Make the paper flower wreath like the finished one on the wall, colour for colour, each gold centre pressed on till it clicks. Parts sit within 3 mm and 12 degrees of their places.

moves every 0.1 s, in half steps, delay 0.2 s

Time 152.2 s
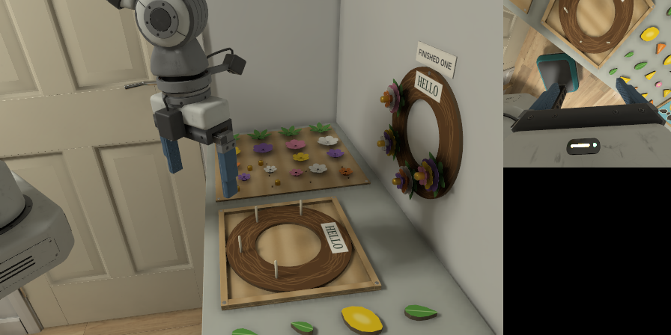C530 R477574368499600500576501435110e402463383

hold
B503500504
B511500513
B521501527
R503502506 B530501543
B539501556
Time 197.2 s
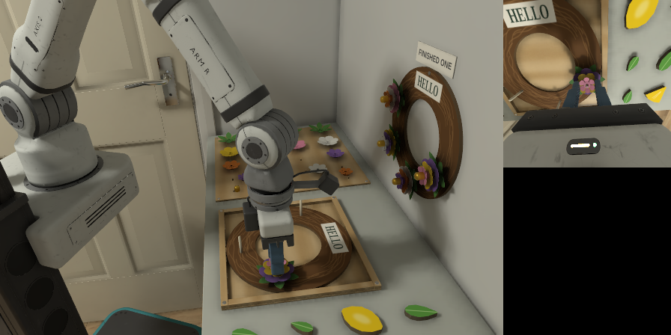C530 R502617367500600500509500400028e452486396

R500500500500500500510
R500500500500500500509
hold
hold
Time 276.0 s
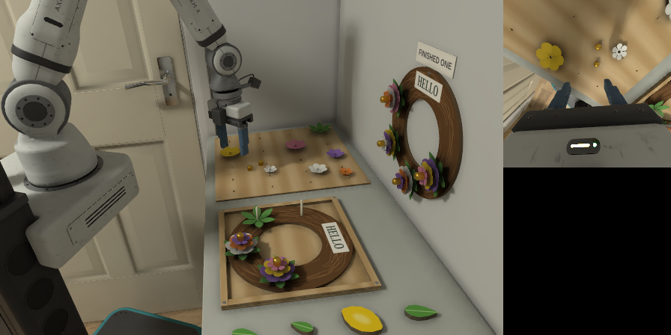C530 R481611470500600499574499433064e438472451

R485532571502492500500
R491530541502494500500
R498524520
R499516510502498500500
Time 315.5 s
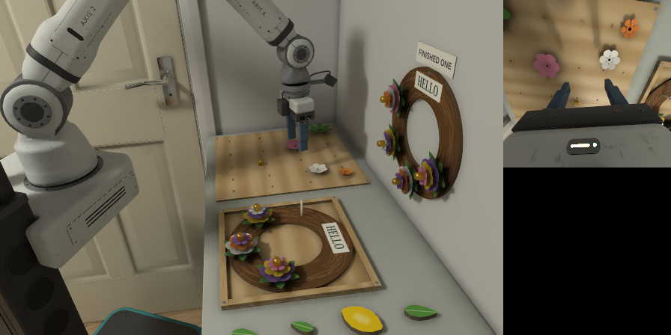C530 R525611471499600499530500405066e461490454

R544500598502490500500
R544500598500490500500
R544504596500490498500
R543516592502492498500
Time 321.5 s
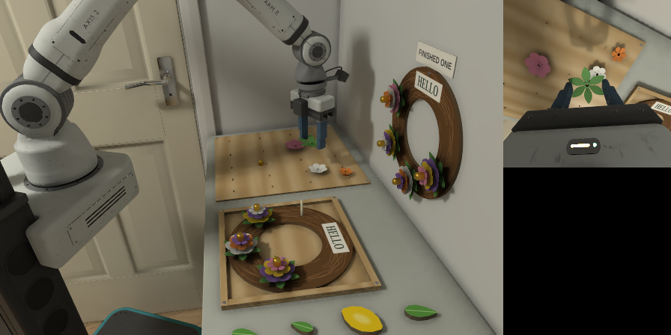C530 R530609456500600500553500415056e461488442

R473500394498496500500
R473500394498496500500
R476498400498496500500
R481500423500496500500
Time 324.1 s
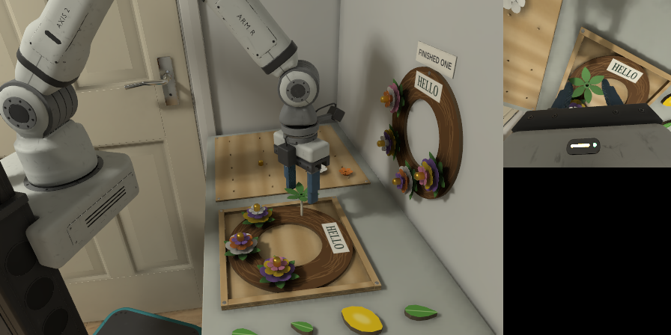C530 R519613410500600500558500418055e458485420

R500538500
R500536500
R502526500
R500516500
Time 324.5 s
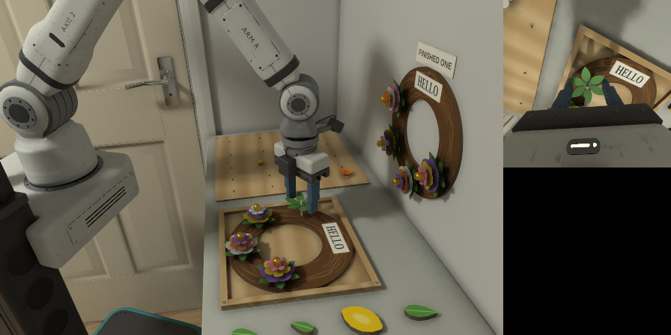C530 R519620410500600500558500418055e462489419

R500506500
hold
hold
R500500500500500500510
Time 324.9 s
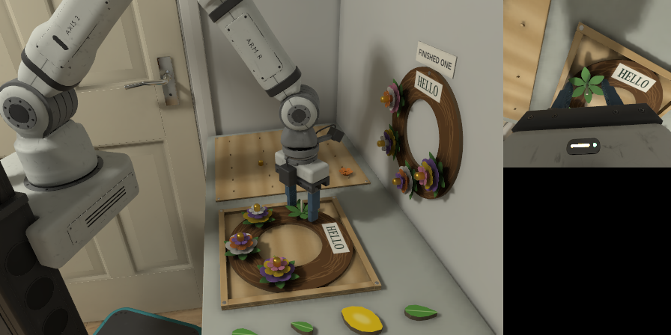C530 R519623410500600500558500418055e463490419

R500500500500500500509
hold
hold
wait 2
R500476500
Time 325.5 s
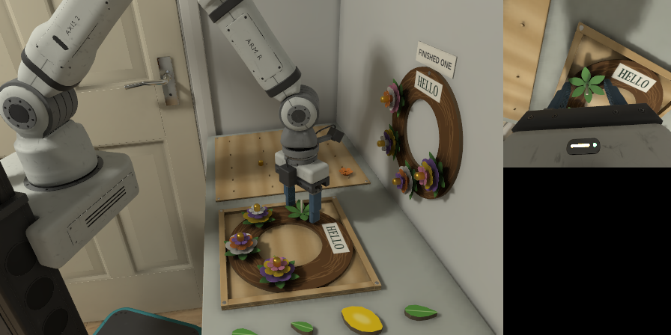C530 R519623410500600500558500418064e463490419

R500454504
R500442528
R503446557
R505464585
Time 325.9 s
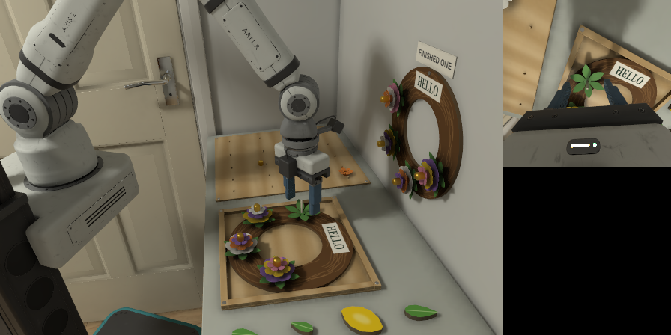C530 R519615412500600500558500418064e459486421

R507486604
R506500612
R508500612
R506500612
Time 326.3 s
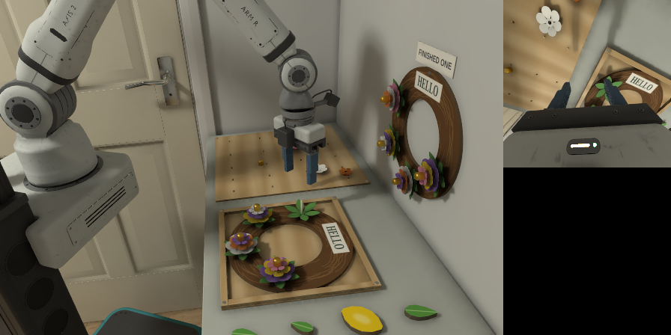C530 R520611433500600500558500418064e457483432

R506500612
R506500612
R506500610
R506500610
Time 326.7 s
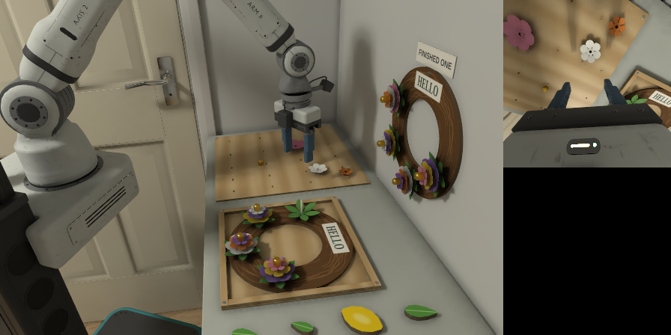C530 R522611456500600499558500418064e458485444

R506504610
R505516607
R506526597
R503532569
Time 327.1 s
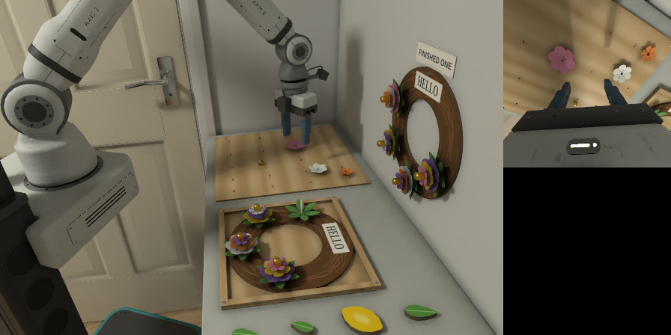C530 R523612479500600499558500418064e459490456

R503530541
R502522518
R501514508
R500508502
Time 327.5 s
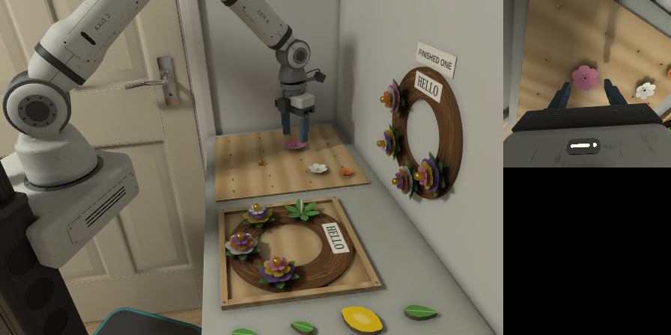C530 R524618490500600500558500418064e462496463

hold
R500500500
hold
hold
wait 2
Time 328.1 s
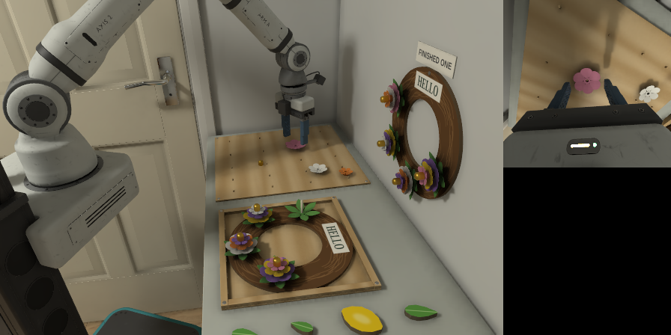C530 R524620490500600500558500418064e462496463

R500510500
R500520500
R500520500
R500512500500500500497
R500508500500500500496
R500506500
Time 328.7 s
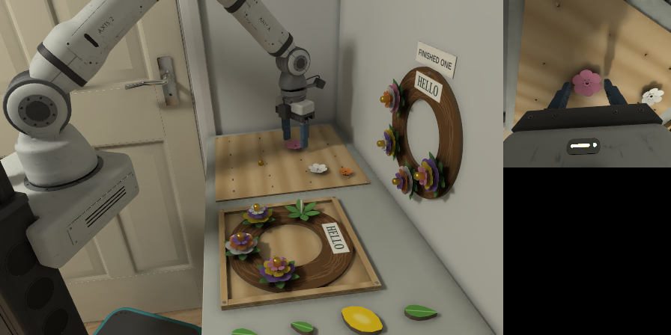C530 R524623490500600500558500418064e464498464

R500504500
R500500500500500500497
R500500500
R500500500500500500497
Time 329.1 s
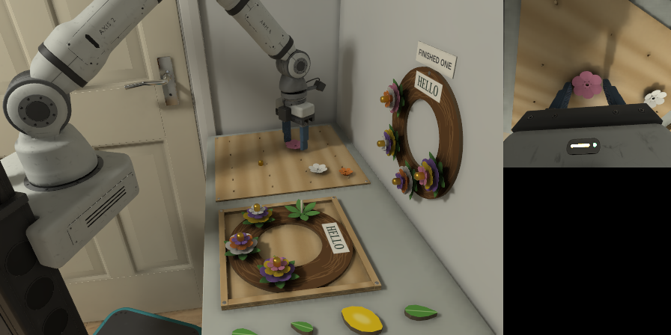C530 R524624491500600500558500418057e464499464

hold
hold
hold
R500500498500500500497
R500500498500500500496
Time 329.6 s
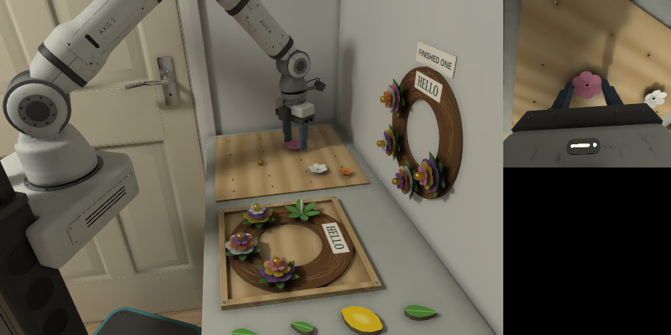C530 R524624491500600500558500418054e464499464

R500500500500500500508
hold
R500500500500498500508
hold
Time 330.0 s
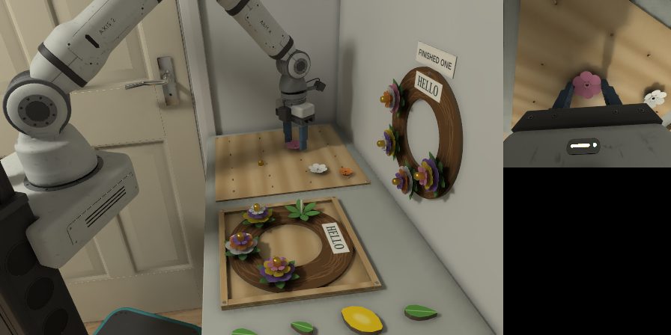C530 R524624490500600500558500418052e464499464

R500500500500500500500
hold
hold
R500486500
R500470498
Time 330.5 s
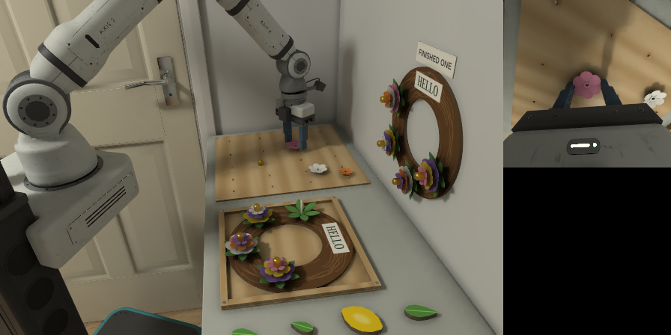C530 R524624490500600500558500419051e464499464

R499448490
R499434476500502500500
R501438448500510500500
R498456419500518500500
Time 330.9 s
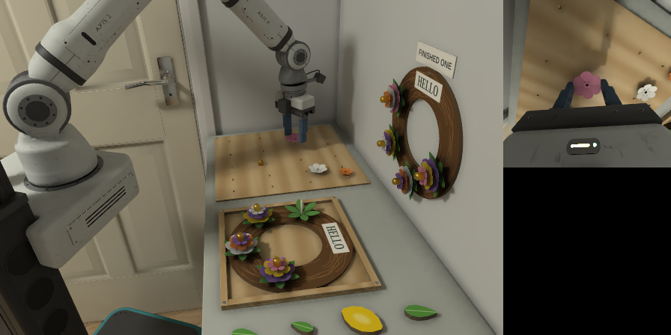C530 R524614488500600500558500418051e460493461

R498478401500520500500
R499492395500522500500
R501500395500522502500
R501502395498522502500
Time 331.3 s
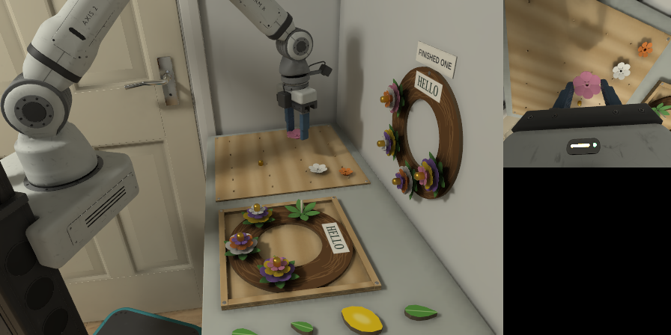C530 R524608469501600500546500411051e458486450

R499500395498522500500
R499500395500522500500
R499498393500522500500
R499500393498522500500
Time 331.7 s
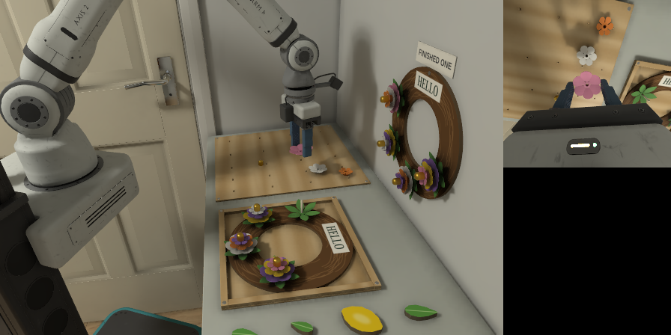C530 R524608447500600500531500405051e458484439

R499500397498522500500
R500500403500520500500
R499500425500514500500
R500500450498510500500
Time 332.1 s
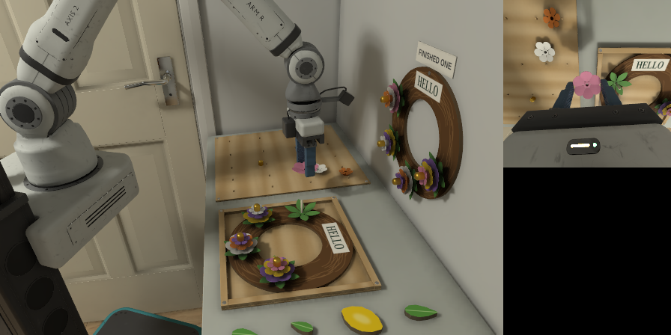C530 R523609425500600500515500401051e458484428

R500500472498506500500
R500500482500504500500
hold
hold
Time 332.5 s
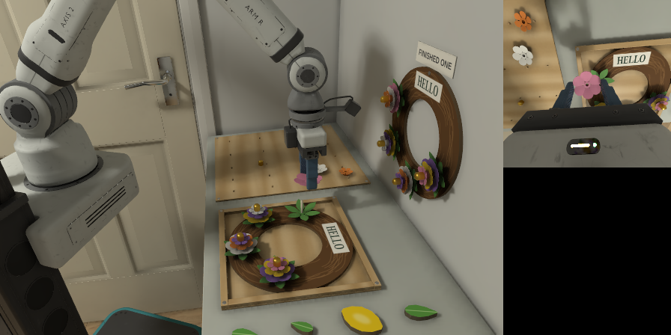C530 R523609417500600500510500400051e458484424

hold
R500500500
hold
hold
hold
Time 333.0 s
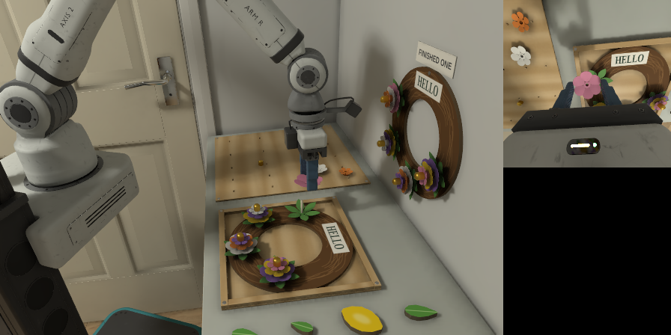C530 R523609417500600500510500400051e458484424

R492502487
R485504474
R482506467
R481510471
R488510480
